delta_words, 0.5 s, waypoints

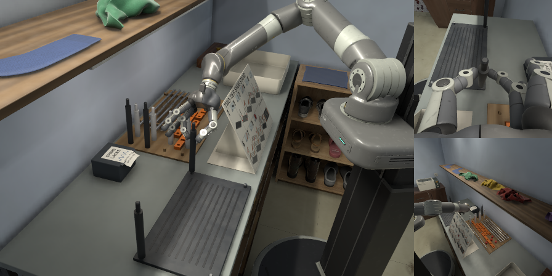R -12 645 1013, -25 62 -75, -95 -2 30, 17, tips 0 -21 175, 30 97 176, 0 19 177, -30 97 176. Base. Camera 820, 3 54 84, 100 -5 0

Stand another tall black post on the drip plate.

R down 9 tipaway 0 close 15t500506498i500500500m500490496r500500500 B500500500
